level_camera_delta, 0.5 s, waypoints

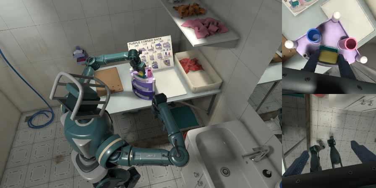R 58 938 619, 0 100 0, 52 0 -86, 110. L -51 899 1050, 21 94 27, 82 -1 -58, 47. Base. Camera 1165, -4 74 67, 100 6 0

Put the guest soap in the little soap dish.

R500500500 L503506503501500501491 B500500500
